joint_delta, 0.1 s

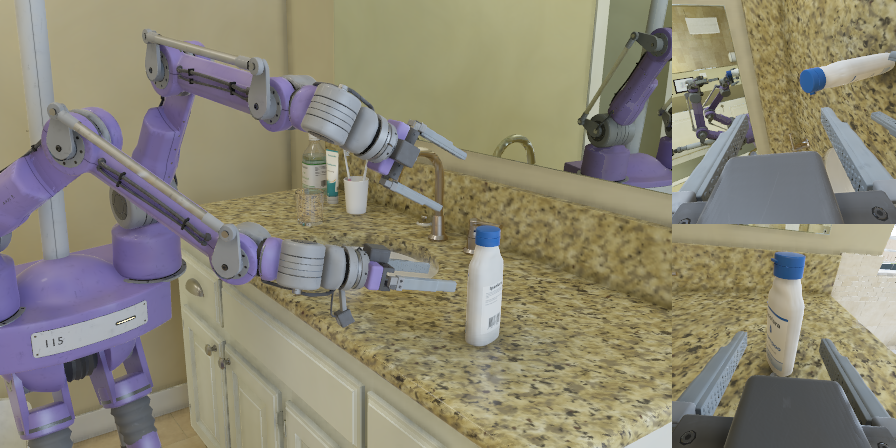R joints -30 53 118 72 38 -81, 625 367 133, 36 90 -23, 93 -37 0, 80. L joints 1 29 92 -60 75 -3, 627 384 297, 21 84 -50, -12 -48 -87, 80. Torso joints 320. Camera 1301 -453 546, -72 64 -29, 67 74 -1

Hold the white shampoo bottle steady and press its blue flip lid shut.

done
